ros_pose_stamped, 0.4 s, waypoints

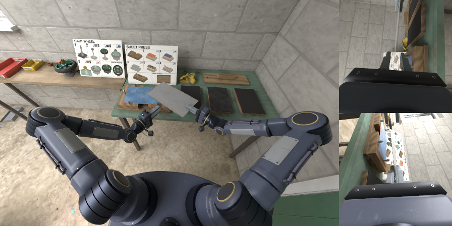R 540 -64 141, 58 82 0, 0 0 100, 3. L 505 115 140, 82 -57 1, 1 0 -100, 26. Base. Camera 47 7 720, 60 5 -80, 8 -100 0
right_pose: {position: {x: 0.5401, y: -0.0644, z: 0.1406}, orientation: {x: 0.213, y: 0.674, z: 0.674, w: 0.214}}
right_gripper: {position: 0.0028}
left_pose: {position: {x: 0.5054, y: 0.1154, z: 0.1400}, orientation: {x: -0.325, y: 0.626, z: -0.629, w: 0.328}}
left_gripper: {position: 0.0260}
base: {forward: 0.0000, left: 0.0000, turn_left: 0.000}

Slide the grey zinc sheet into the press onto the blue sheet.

right_pose: {position: {x: 0.5402, y: -0.0646, z: 0.1411}, orientation: {x: 0.212, y: 0.671, z: 0.677, w: 0.214}}
right_gripper: {position: 0.0000}
left_pose: {position: {x: 0.5565, y: 0.0794, z: 0.1417}, orientation: {x: -0.325, y: 0.626, z: -0.628, w: 0.328}}
left_gripper: {position: 0.0000}
base: {forward: 0.0000, left: -0.0001, turn_left: 0.000}
